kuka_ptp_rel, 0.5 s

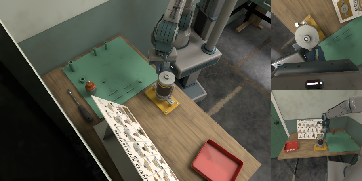R joints -47 5 -5 113 0 61 152, 355 268 182, 0 0 -100, 94 -34 0, 9. Torso joints 423. Camera 701 711 910, -24 -46 -86, -90 44 1

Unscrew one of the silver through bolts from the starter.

PTP_REL {A1 4.27, A2 0.58, A3 3.94, A4 -0.75, A5 -0.28, A6 0.04, A7 -57.20}
GRIP(0.0)
